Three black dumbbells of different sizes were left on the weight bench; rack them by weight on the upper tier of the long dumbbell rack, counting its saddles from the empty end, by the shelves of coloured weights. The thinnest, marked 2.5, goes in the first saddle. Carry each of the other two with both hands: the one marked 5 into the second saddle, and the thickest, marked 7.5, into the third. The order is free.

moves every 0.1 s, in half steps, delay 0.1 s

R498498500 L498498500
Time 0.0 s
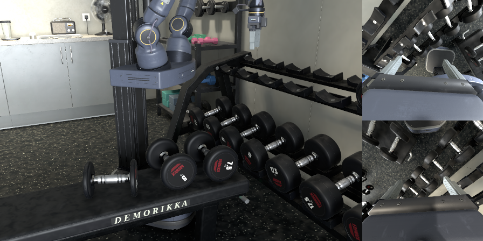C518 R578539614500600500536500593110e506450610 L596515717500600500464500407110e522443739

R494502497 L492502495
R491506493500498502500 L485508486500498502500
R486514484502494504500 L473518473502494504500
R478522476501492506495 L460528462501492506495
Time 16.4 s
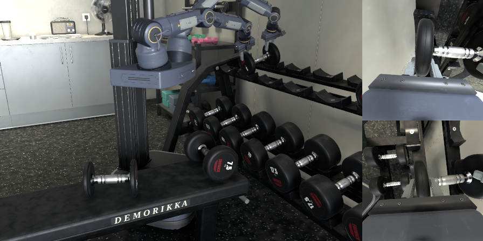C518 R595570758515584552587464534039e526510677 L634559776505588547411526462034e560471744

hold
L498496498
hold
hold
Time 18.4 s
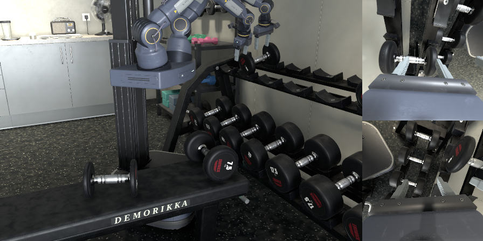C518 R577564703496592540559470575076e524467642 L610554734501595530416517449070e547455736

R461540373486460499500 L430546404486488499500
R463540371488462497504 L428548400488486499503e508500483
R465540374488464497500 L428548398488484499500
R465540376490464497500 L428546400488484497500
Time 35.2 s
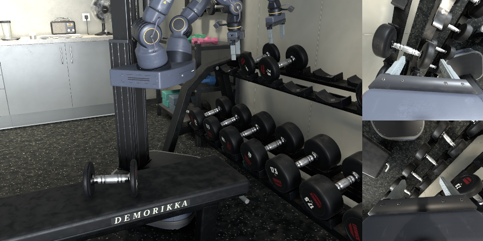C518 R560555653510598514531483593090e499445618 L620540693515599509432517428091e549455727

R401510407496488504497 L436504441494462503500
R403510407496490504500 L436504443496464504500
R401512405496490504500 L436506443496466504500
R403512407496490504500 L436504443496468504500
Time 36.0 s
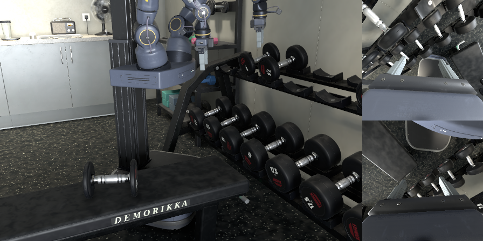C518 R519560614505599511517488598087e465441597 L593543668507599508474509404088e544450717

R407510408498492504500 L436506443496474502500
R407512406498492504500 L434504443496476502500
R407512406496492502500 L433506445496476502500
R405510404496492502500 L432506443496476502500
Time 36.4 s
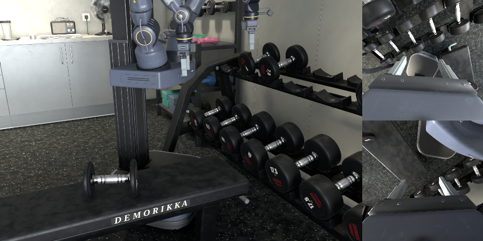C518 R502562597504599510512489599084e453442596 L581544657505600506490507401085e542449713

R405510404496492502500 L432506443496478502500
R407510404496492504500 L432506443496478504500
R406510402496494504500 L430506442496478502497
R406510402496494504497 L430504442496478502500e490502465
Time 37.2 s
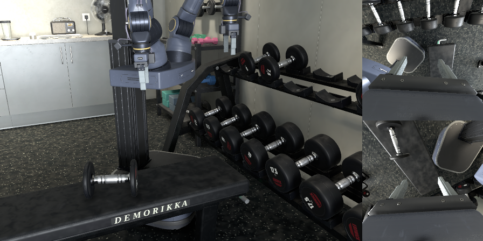C518 R460568554502600507500493600081e460444589 L550547630501600502526502403082e535449694

R411510406496492502500 L440504456496486502500
R411510410496492502500 L448504460496486500500
R423508424498494502500 L457502467498488500500
R438506439498496502500 L466502474498490502497
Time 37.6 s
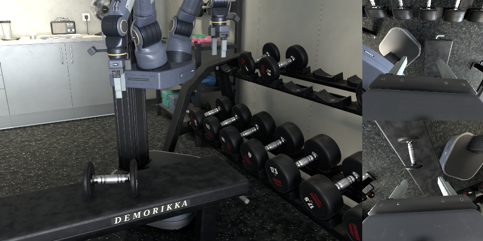C518 R441570534501600505495495600081e465453574 L538548620501600501536500407082e531450686

R458504457498496502500e504530462 L478502484498494502500
R473502473 L485500490
R485498486 L492498497500498500500
L496498502
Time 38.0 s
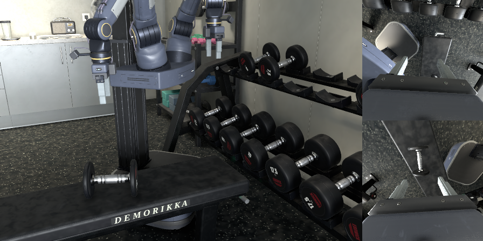C518 R433572525500600505493495600081e465457568 L534549617500600500540500408079e529450684

hold
hold
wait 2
R500500502 L500500502
R500506502e500508498 L500508502e504510498
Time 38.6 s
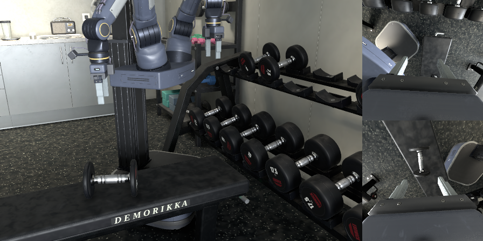C518 R433571525500600505493495600081e465457568 L534549617500600500540500409079e529450684

R500516504e500518498 L500518502e504520498
R500528504e500530500 L498526502e502530500
R498536502e500538500 L498534502e498538500
R498544502e500546498 L500544502e500544498
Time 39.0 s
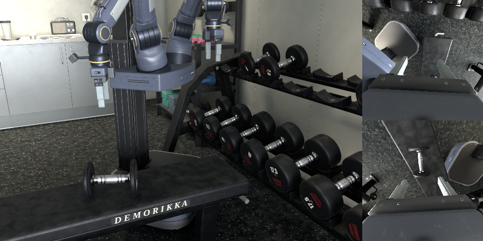C518 R433576525500600505493495600081e465463568 L534554617500600500540500409079e530456684

R500550502e501550494 L500552502e500546496
R500552502e501550492 L500554504e501546494
R498546502e500546496 L498546502e500542498
R498540502e500544498 L498540502e500542500
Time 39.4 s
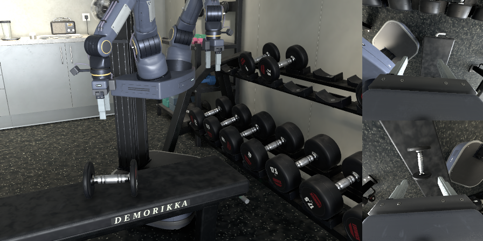C518 R433586525499600505493495600081e465471567 L534563617500600500540500409079e530463683

R500536502e500542502 L500536502e500542502
R500536502e500540502 L500538502e500542500
R500542502e500544498 L500542502e500544498
R500542502e500544498 L498540502e500542500
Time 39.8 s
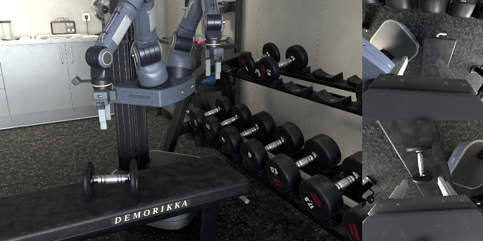C518 R433596525500600505493495600081e465482567 L534573617500600500540500409079e530474683

R500542502e500544498 L500542502e500542500
R498536502e500540500 L500538502e500542500
R498540502e500542498 L500542502e500542498
R500538502e500540500 L498538502e500540500
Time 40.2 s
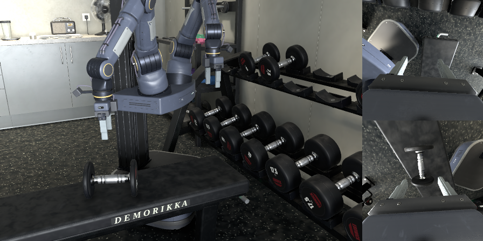C518 R433605525500600505493495600081e465491567 L534582617500600500540500409079e530483683

R500536502e500540500 L498536502e500540500
R500538502e500542500 L500538502e500542500
R500538502e500542500 L500540502e498542500
R500540502e500544498 L500542502e498542500
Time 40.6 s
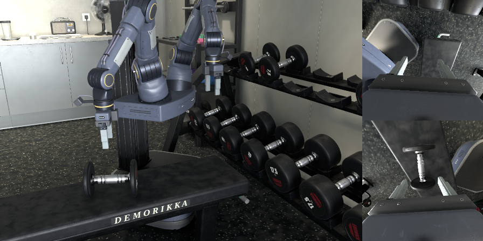C518 R433613525500600505493495600081e465497567 L534590617500600500540500409079e530490683

R498540502e500544500 L498540502e500542500
R498542502e500546498 L500542502e500544500
R500540500e500544500 L500540502e500544500
R500540500e500544500 L500542502e500544500
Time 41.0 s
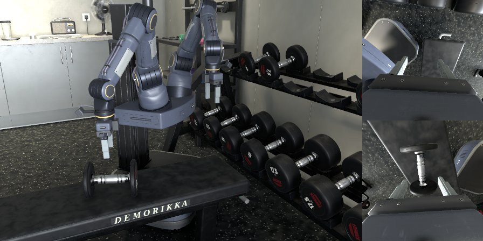C518 R433623525500600505493495600081e465509567 L534600617500600500540500409079e530501683

R500538502e500542502 L498538502e500542502
R500530502e499538506 L500530502e498540504
R500522502e500528504 L500520502e498530504
R498510502e500514502 L500510502e500516502
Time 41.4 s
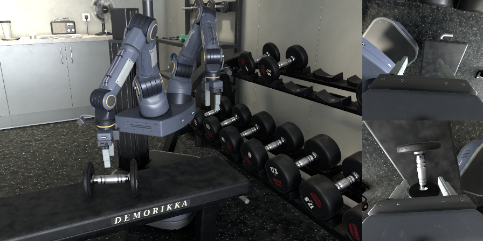C518 R433630525500600505493495600081e465517568 L534608617500600500540500409079e530509684

Re500504498
hold
hold
hold
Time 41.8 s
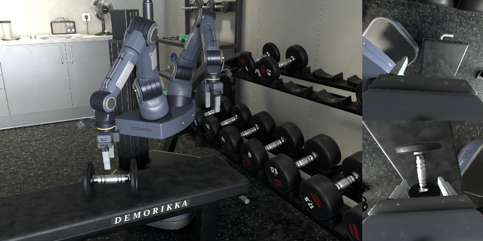C518 R433631525500600505493495600081e465517568 L534608617500600500540500409079e530510684

hold
R500508502500500500497
R500522502500500500493
R500540500
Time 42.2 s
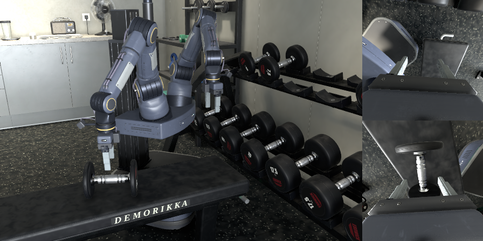C518 R433633525499600505493495600081e465518567 L534609617500600500540500409079e530510684

R498556500498500500488
R498564502
R500564504500500500497
R500554504
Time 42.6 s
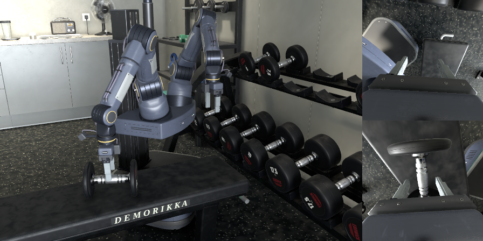C518 R433646525499600505493495600066e464526559 L534609617500600500540500409079e530510684

R500544504
R500528502e500524482
R500518502e503516488
hold
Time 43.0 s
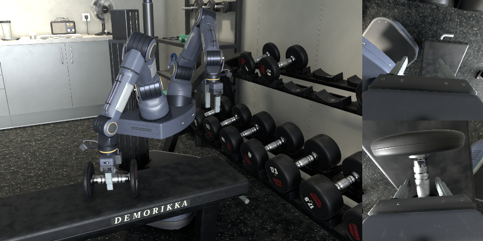C518 R433653526499600505493495600066e464530556 L534609617500600500540500409079e530510684

R500500502
hold
R500498500500500500460
R500498502500500500460
R500498502500500500460
hold
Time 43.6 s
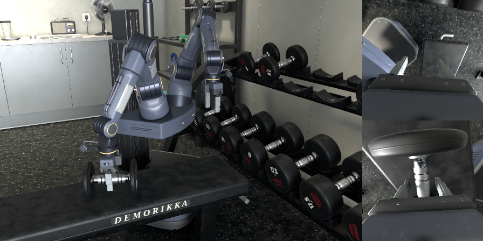C518 R433654526499600505493495600066e464531555 L534609617500600500540500409079e530510684

hold
R500500500498500500460
R500500500498500500463
hold
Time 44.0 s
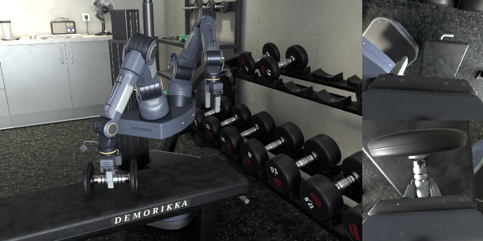C518 R433654526499600505493495600032e464531555 L534609617500600500540500409079e530510684

hold
hold
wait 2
R502488502
R506476503
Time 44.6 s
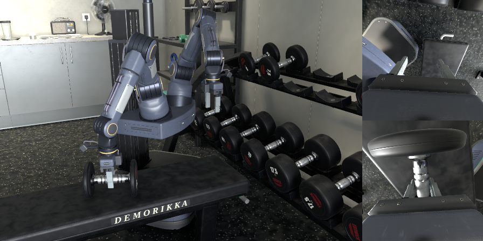C518 R433654526499600505493495600032e464530556 L534609617500600500540500409079e530510684

R515454508500498498500
R529432513500496500500 L500498504
R554416524500492500500
R579432534502490498500
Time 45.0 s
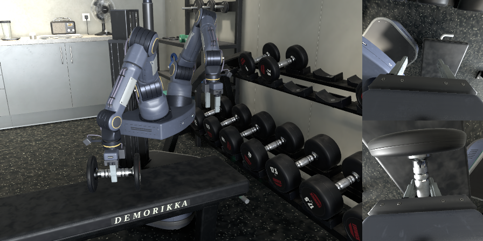C518 R440645529499600505490495599032e468522563 L534609617500600500540500409079e530510684

R594458542502488498500
R600480547504486498500e541480534
R600484547504486500500e545488529
R602484547504486500500e541488530
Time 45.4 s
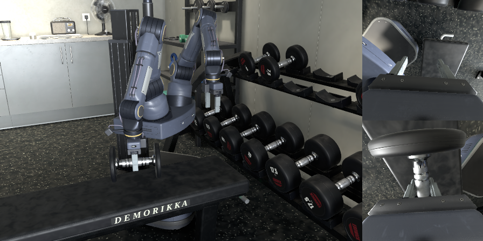C518 R457641537498600507482492598032e473516570 L534609617500600500540500409079e530510684

R602484547502486500500e537490532
R602484547502486498500e539494532
R598484546502488498500e539498532
R598484546502488498500e541500532
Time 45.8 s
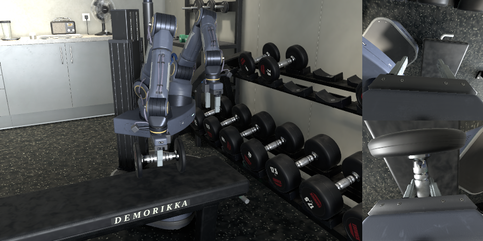C518 R479641546497600509473490596032e483513577 L534609617500600500540500409079e530509684

R594486544502486500500e541504530
R590488540502486500500e541508526
R579498536502488500500e542516518
R569508531502490498500e541524508
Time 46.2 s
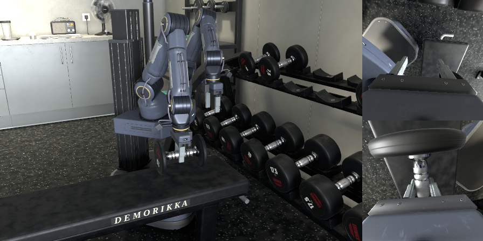C518 R499642555495599511465488593032e494513583 L534609617500600500540500409079e530509684

R550520523502494498500e535530496
R533526515e530534487
R517526508500498500500e522532482
R508520505e516528484
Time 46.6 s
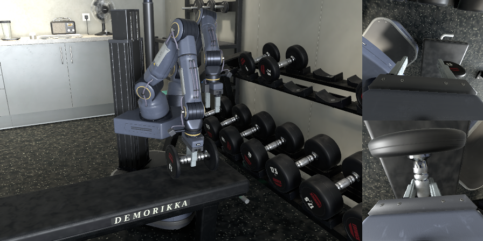C518 R509651560495599512461487591032e504520582 L534609617500600500540500409079e530510684

R502508502e509520489
R502498502e503512494
Re503510494
hold
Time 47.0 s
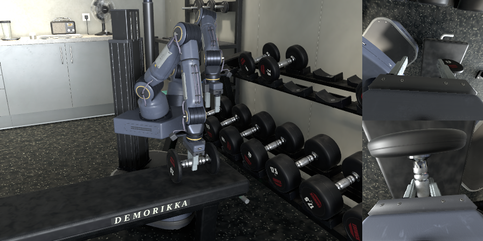C518 R509654560494599512460486591032e505522580 L534609617500600500540500409079e530510684

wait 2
R500488500
R498498502500500500538
R498496502
hold
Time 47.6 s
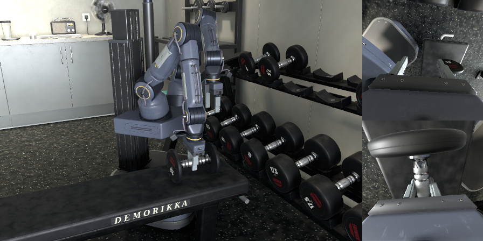C518 R509653560495599512460486591040e505522580 L534609617500600500540500409079e530510684

hold
hold
hold
hold
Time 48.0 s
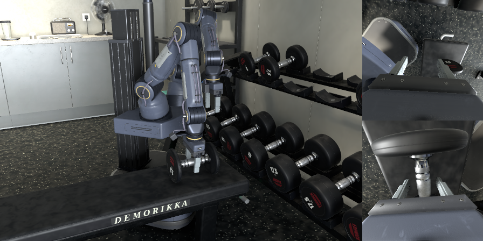C518 R509653560494599512460486591070e505522581 L534609617500600500540500409079e530510684

R498488500
R500472498
R503450494
R501432492 L498498500
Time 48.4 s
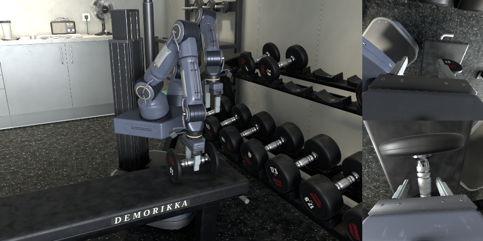C518 R509648559494599512460486591070e503518583 L534609617500600500540500409079e530510684

R493414487 L495502493
R480408482e443452542 L490506481
R457418473498500500500e434458531 L482510462
R433438467496500498503e430466515 L474514445498500500500
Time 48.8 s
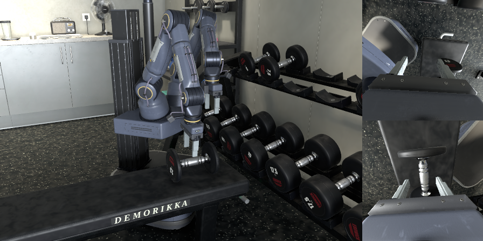C518 R505630555495599512460487591070e490509591 L532610612500600500540500409079e529512680

R413462463494500497500 L465520426
R405482464494500497505 L461526411496500498500
R401492464494500499500 L458530403
R401494464494500499506 L454530401
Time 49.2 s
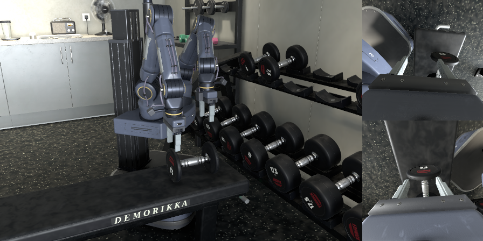C518 R488625548497600508460491591072e480505590 L525615597501600499540499409079e526518669

R401496466494500499500 L454530401496500500500
R403496466494500497500 L456530403
R401494464494500497500 L456530401496502500500
R403494464494500497503 L457530407
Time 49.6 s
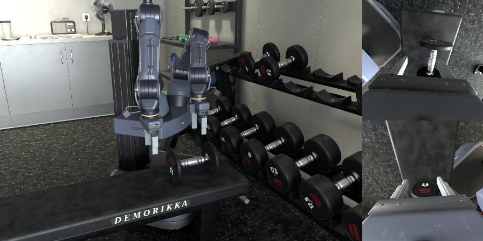C518 R468625540499600504460495592076e470505588 L516622576501600498540498409079e519531652

R413494469494500499500 L466530424496500498500
R426496472494500499500 L474534443
R448496480 L485530466
R467498491498500500500 L495524489
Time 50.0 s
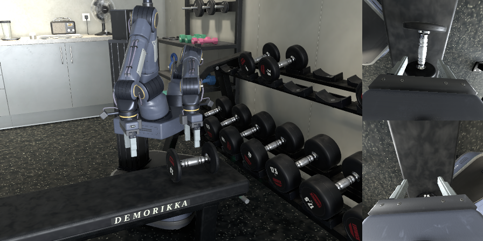C518 R449624533500600501460499592079e465507583 L509630560502600497540496408079e510552638

R484496496 L500512498
R494498499
L500498502
R500498502
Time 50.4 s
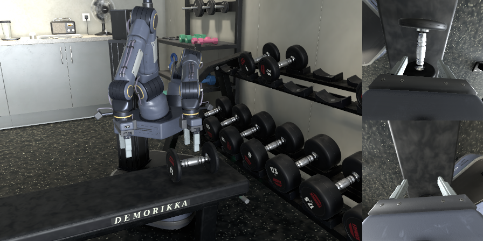C518 R447624532500600500460500592079e465507582 L509631560502600496540496408079e510553638

L500500502
L500508504
L499520506500500500494
L501538508
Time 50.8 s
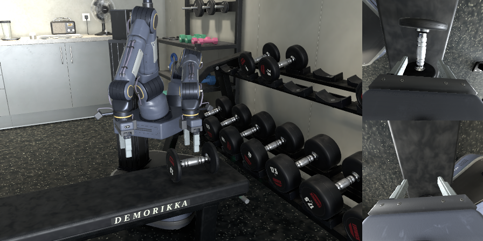C518 R447624532500600500460500592079e465507582 L509634560502600497540496408079e510554638

L501554508498502500490
L501564506
L502564502500500500496
L500554500
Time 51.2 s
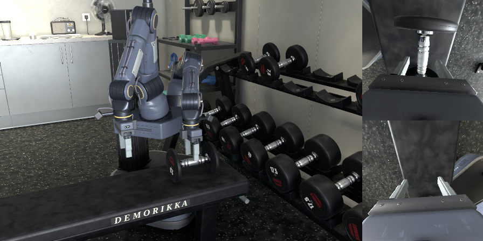C518 R447624532500600500460500592079e465507582 L509647561502600496539496408066e510559636

L500542500e505534492
L500528500
L500516502
L498506502
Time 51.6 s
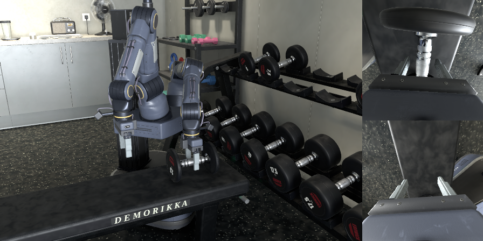C518 R447624532500600500460500592079e465507582 L509654561502600496540496408066e511564635

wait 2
L500498502500500500460
L500498502500500500460
L500498502500500500460
hold
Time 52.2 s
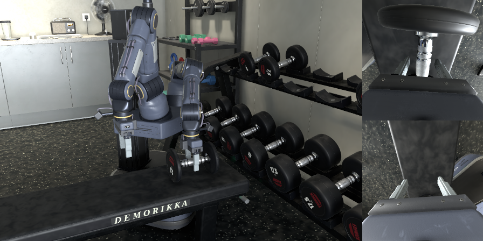C518 R447624532500600500460500592079e465507582 L509654561502600496540496408061e511564635

L500498500500500500460
L500498500500500500460
L500498502498500500468
hold
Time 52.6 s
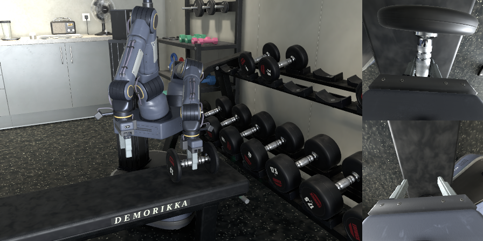C518 R447624532500600500460500592079e465507582 L509654561502600496540496408032e511564635

L500498502500500500500
hold
hold
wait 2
L500486502
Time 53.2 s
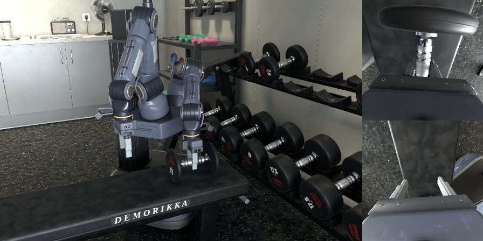C518 R447624532500600500460500592079e465507582 L509654561502600496540496408032e511564635

L500470502
L500440502
L502406500
L510376503
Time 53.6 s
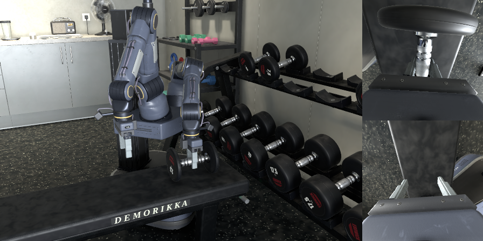C518 R447624532500600500460500592079e465507583 L509650562502600498540497408032e511559637

L520350516
L541350534500500498500
L561364551500500496500
L577390568502498496500
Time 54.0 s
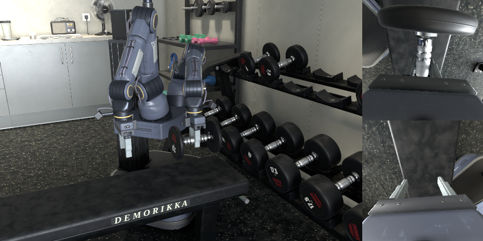C518 R447624532500600500460500592079e465507582 L515625567502600498539497408032e516540645

L585402575502498496500e551424566
L588410580502498496500e549434567
L590412582503500494500
L584414583
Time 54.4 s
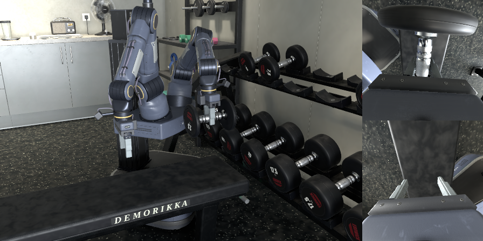C518 R447624532500600500460500592079e465507583 L533608583505600500539498408032e526525660

L577416588503498494500
L574416596503498494500
L568418604503500494500
L559420609503500494500
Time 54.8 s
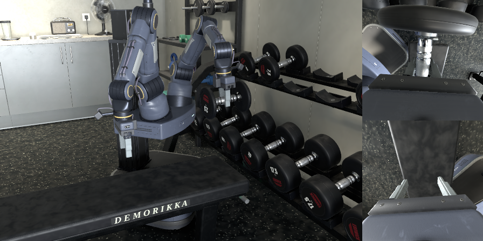C518 R447624532500600500460500592079e465507582 L549595602508600502539499408032e531514678

L552424614503498494500
L544426619503498494500
L539428625
L529432624502498496500
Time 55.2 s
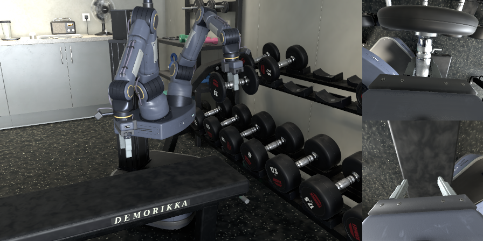C518 R447624532500600500460500592079e465507582 L560583626511599504539499408032e529504700

L525436623503498494500
L519438627503500494500
L515440630503500494500
L510442632503498494500
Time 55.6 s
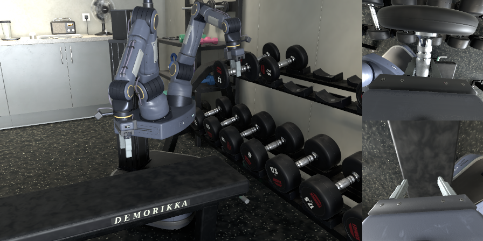C518 R447624532500600500460500592079e465507582 L565573653514599505539499408032e522500722

L508444634503498494500
L507446629
L506446631502498496500
L507444629503498494500
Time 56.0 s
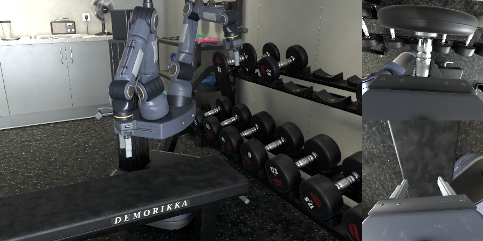C518 R447624533500600500460500592079e465507582 L567565681517598507539500408032e510501742

L509444630503500494500
L508444632501500494500
L506444631503498494500
L506444631503496494500
